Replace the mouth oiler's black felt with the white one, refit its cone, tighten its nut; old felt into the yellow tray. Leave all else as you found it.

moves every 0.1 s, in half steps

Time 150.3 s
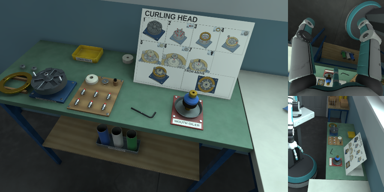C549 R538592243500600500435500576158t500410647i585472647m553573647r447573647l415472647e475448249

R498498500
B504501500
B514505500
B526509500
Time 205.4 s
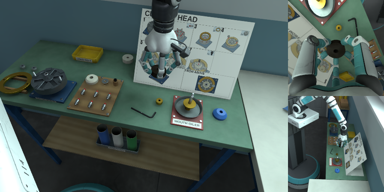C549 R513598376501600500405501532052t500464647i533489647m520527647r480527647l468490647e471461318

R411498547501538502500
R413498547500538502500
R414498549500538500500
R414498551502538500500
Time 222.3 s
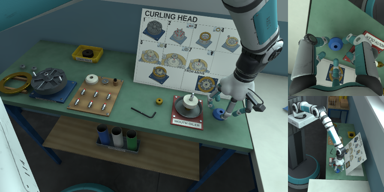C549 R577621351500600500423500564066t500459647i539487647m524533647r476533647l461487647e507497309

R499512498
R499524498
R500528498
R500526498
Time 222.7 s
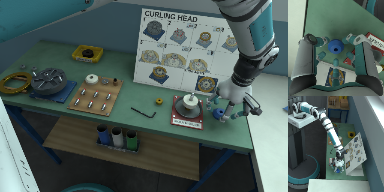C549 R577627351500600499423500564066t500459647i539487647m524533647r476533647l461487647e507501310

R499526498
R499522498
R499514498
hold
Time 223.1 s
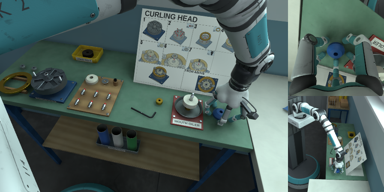C549 R577631351500600500423500564066t500459647i539487647m524533647r476533647l461487647e508505310

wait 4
R498498500
hold
hold
hold
Rt500504500i497501500m498496500r502497500l504502500
Rt500505500i495502500m497495500r503496500l506502500
Rt500505500m497495500r503496500
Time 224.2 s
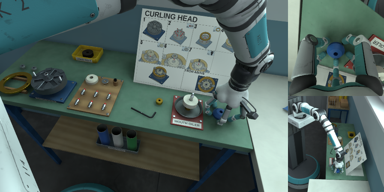C549 R577631351500600500423500564063t500461647i537488647m523532647r477532647l463488647e508505310

Rt500505500i495502500m496495500r503496500l506502500
Rt500505500i495501500m496495500r503496500l506502500
Rt500505500i495501500m496495500r503496500l506502500
Rt500505500i495501500m499499499r503496500l501501499
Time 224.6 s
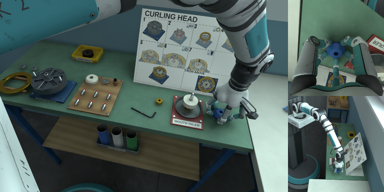C549 R577631351500600500423500564050t500468647i531490647m520527648r480527647l469490648e508505310

Rt500502499i497501499m497496498r502498499l504502498
R498498500t500504498i495502498m495494497r503496498l507503497
hold
R499490498l507502498
R499478498
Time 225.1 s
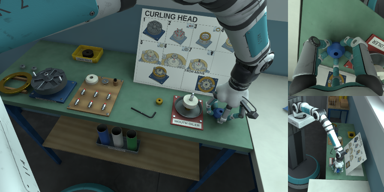C549 R577630351500600500423500564049t500468647i531490647m519526647r481527647l469490647e508504310

R499458498502496500500
R498436500502488500500
R496422499500480500500
R492416500500472500500
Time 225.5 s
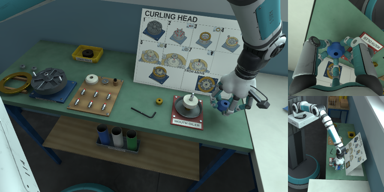C549 R577616351500600500417500555049t500468647i531490647m519526647r481527647l469490647e506495309

R483416502500466500500
R470420503500464500500
R455432508500464500500
R440448512500464502500
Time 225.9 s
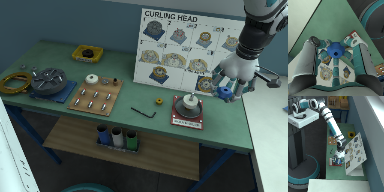C549 R569601353501600501405500531049t500468647i531490647m519526647r481527647l469490647e500480307

R427468513500464502500
R419488514500464500500
R421506514500464500500
R427520513500466502500
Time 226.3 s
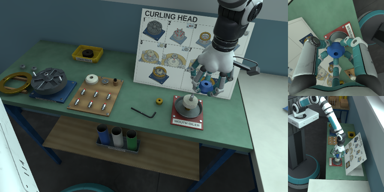C549 R553600356500600500400500505049t500468647i531490647m519526647r481527647l469490647e491470309

R444530509500474502500
R468532503500486500500
R488524499
R497510497
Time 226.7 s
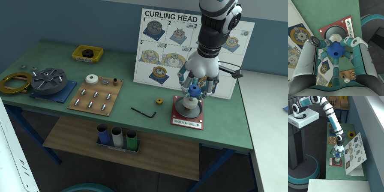C549 R547606357500600500400500495049t500468647i531490647m519526647r481527647l469490647e490471311

hold
hold
hold
R500500498500502500500
R502504499500506500500
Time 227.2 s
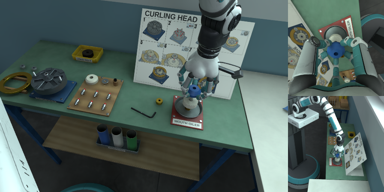C549 R547606357500600500400500496049t500468647i531490647m519526647r481527647l469490647e490471312

R500508498500510500500
R500510498500512500500
R499510498500512500500
R499508498500512500500
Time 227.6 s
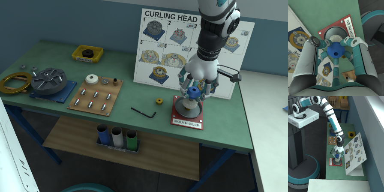C549 R547608357500600500400500504049t500468647i531490647m519526647r481527647l469490647e491473312

R499508498500512500500
R500508498500512500500
R500508498500512500500
R499508496502512500500
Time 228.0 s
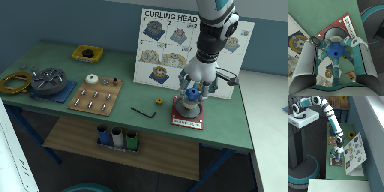C549 R547610358500600499401500513049t500468647i531490647m519526647r481527647l469490647e492474313

R499508496502512500500
R499508498500510500500
R498510500500510500500
R498512500500512500500
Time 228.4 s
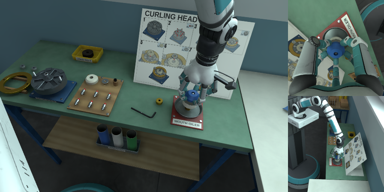C549 R547613357500600500402500521049t500468647i531490647m519526647r481527647l469489647e492476313

R499510498500512500500i495502498m496496498r503496498l506503498
R499508498500512500500
R499508498500512500500
R499508498500512500500
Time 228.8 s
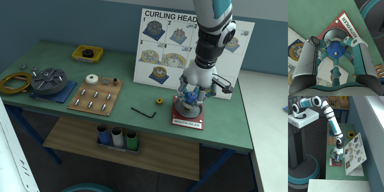C549 R547615357500600500405500530049t500468647i531490647m519526647r481527646l469490647e493477314

R498506500500508500500
R498502500
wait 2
Rt500502499i497501499m498498499r501498499l503502499
R499500498500498500500t500501500i499500500m500500501r500500501l501500500
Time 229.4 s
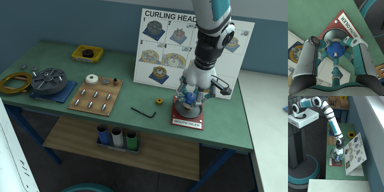C549 R547616357500600500406500534049t500468647i531490647m519526647r481527646l469490647e493478314

R499500498500496500500t500499500i501500500m500501500r500501500l499500500
Rm500501500r500501500
R499498498502496500500t500499500i501500500m501501500r499501500l499500500
R499494498t500499500i501500500m501501500r499501500l499500500
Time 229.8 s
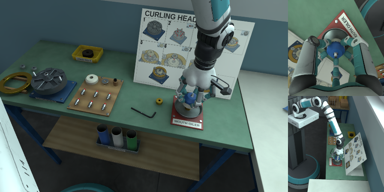C549 R547616357500600500405500531052t500466647i532490647m520527647r480528647l468489647e493478314

R500480498t500495500i505498500m503504500r497504500l495498500
R498462500500498500500t500492500i507498500m504506500r496506500l493498500
R494440501500488500500t500494500r497504500
R484430500500478500500l497499500
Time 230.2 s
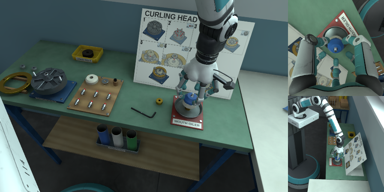C549 R546609358500600500404500527065t500459647i538488647m524532647r476533647l462487647e491473312

R457442508500470500500m501501499l499500499
R431464514500466500500t500501500m500500499
R417486519500466500500
R415504519500466500500
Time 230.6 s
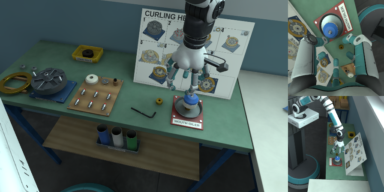C549 R534600361500600500400500504065t500459647i539487647m524533647r476533647l461487647e482464312

R424530517500466500500
R437552514500466502500
R457570508500468502500
R477574503500470500500
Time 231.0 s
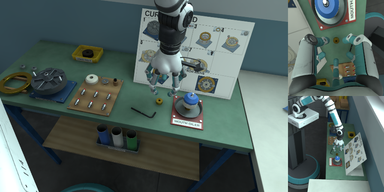C549 R520611365500600500402500479065t500459647i539487647m524533646r476533647l461487647e479467318

R490562498502476500500
R497542497502482500500
R500520498
R499506498
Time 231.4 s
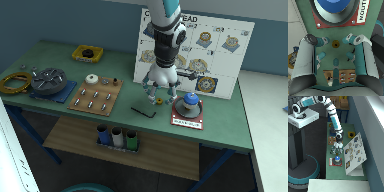C549 R519621365500600500406500466065t500459647i539487647m524533646r476533647l461487647e482473322

hold
hold
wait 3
R503498497500498500500
hold
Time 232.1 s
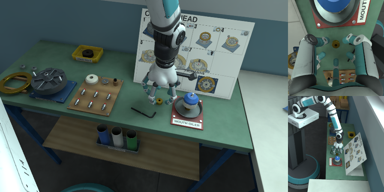C549 R519621365500600500406500466065t500459647i539487647m524533646r476533647l461487647e482473322

R500498498500500500500
hold
hold
R499510496t500505500i496501500m498497500r502497500l503501500
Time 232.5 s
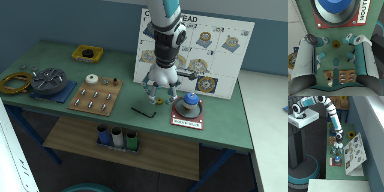C549 R519621365500600500406500466065t500460647i539487647m524533646r476533647l461487647e482473322

R501522496t500508500i492502500m496495500r504494500l506502500
R500530498t500506500i490503500m494492500r506492500l509503500
R500530498t500506500i494502500m497496500r503496500l506502500
R500526498t500505500i495502500m497496500r503495500l505502500
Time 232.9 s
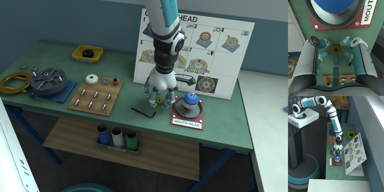C549 R519627365500600500406500466049t500467647i531490647m519526647r481526647l468490647e484478324

R501522496t500502499i497501499m499499499r501498499l501501499
R499512496t500504498i493502498m496495498r504495498l505502498
Rt500501500i499500500m499499500r501499500l501500500
Rt500501500i499500500r501499500
Rt500502500i497501499m499498500r502498499l502500500
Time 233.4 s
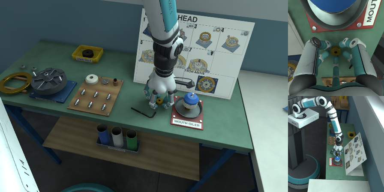C549 R519630365500600500406500466039t500472646i525492646m517523646r484522646l472491646e485480325

Rt500501500i499500500m500500501r500499500l500500501
Rt500504501i496501501m498497501r502497501l503501501
Ri497501501m498497501l504501501
Rt500505500i496502500m497496500r503497500l505502500
Rt500506500i495502500m496495500r503496500l506502500
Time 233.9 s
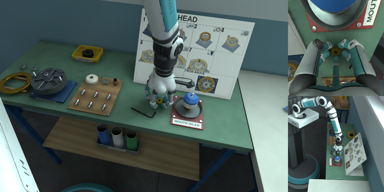C549 R519630365500600500406500466032t500477647i522493647m515520647r486519647l476492647e485480325

Rt500506500i495502500m496495500r503496500l506502500
Rt500505500i495502500m496495500r503496500l506502500
Rt500501499i494502499m496495499l506502499
Ri499500499m499499499r500499499l504501499
Rt500506498i494502497m496494497r504495497l506502497
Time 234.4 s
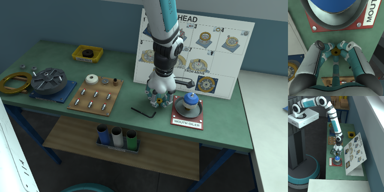C549 R519630365500600500406500466025t500480647i518494648m512517648r487517647l481493648e485480325

Rt500509496i490503494m494491494r507491494l510504494
Rt500509496i489503494r507491495
R500496498m493491494l510503495
R500486498i490503495l510502495
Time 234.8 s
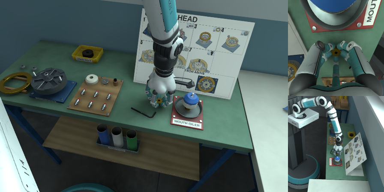C549 R519630365500600500406500466023t500482647i517494647m512516647r488517647l481494647e485480325

R500470498
R500446498
R501426496500498500500
R507408496500494500500
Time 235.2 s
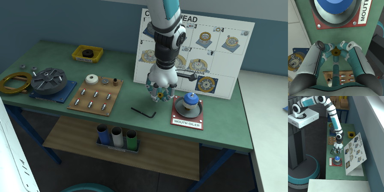C549 R519620365500600500406500465023t500482647i517494647m512516647r488517647l481494647e482472321

R516402494500492500500
R536406488500492500500
R556422482500494502500
R579450478500494502500
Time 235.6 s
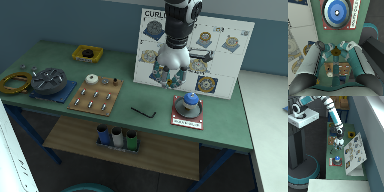C549 R526601363500600500408500460023t500482647i517494647m512516647r488517647l481494647e479462313

R590480474500494500500
R586508475500492500500
R571526480500494500500
R543532485
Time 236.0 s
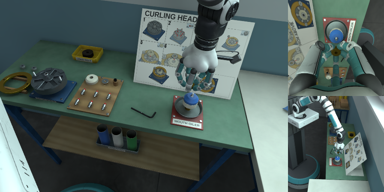C549 R544601358499600500410499455023t500482647i517494647m512516647r488517647l481494647e488468311

R518528492500498498500
R503514497
hold
hold
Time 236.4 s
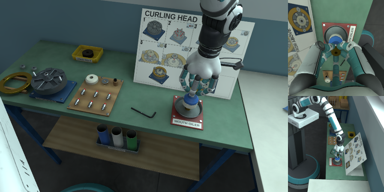C549 R547605357500600500411500455023t500482647i517494647m512516647r488517647l481494647e490471311

R500498498
hold
R502502499
R503506497
